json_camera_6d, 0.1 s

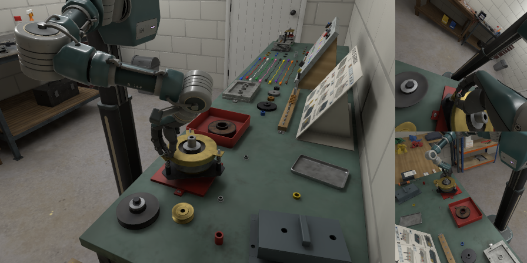R -83 54 723, 3 86 51, -73 -32 60, 12, tips 15 35 125, 24 64 126, 6 59 126, -10 40 66, -21 39 60. Base. Camera 534, -2 -86 -51
{"arm": {"position": [-0.083, 0.054, 0.723], "rotation": [-0.677, 0.392, -0.622, -0.735, -0.324, 0.595], "gripper": 0.012, "thumb": [0.015, 0.035, 0.125], "index": [0.024, 0.064, 0.126], "middle": [0.006, 0.059, 0.126], "ring": [-0.010, 0.040, 0.066], "little": [-0.021, 0.039, 0.060]}, "base": [0.000, 0.000, 0.000]}

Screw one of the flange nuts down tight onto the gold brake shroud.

{"arm": {"position": [-0.084, 0.053, 0.724], "rotation": [-0.274, 0.496, -0.824, -0.962, -0.124, 0.245], "gripper": 0.006, "thumb": [0.015, 0.039, 0.124], "index": [0.024, 0.066, 0.126], "middle": [0.006, 0.056, 0.125], "ring": [-0.010, 0.040, 0.066], "little": [-0.021, 0.039, 0.060]}, "base": [0.000, 0.000, 0.000]}
